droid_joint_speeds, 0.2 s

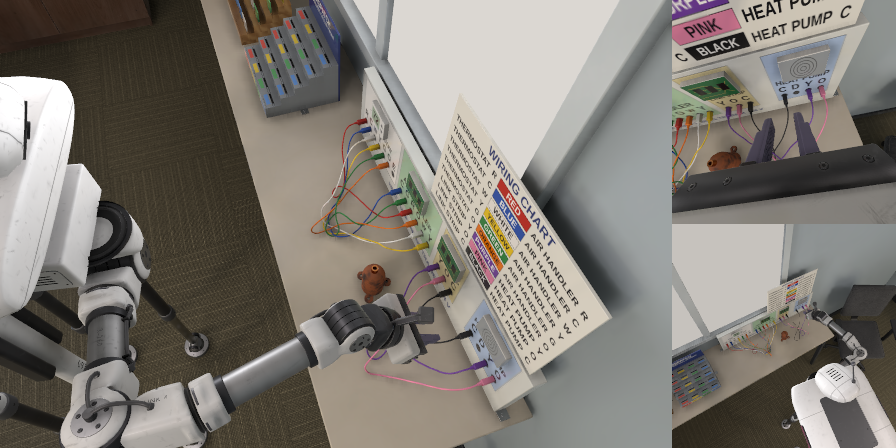R joints 84 109 -87 107 -84 42 18, 815 -195 1005, 71 13 -69, 19 -98 1, 28. Torso joints 569. Base. Camera 609 -462 1850, 6 52 -85, 99 -12 0

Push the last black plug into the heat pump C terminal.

[0.32, 0.05, 0.36, 0.18, 0.24, 0.23, -0.13, 0.75, 0.003, 0.000, 0.000, 0.00]
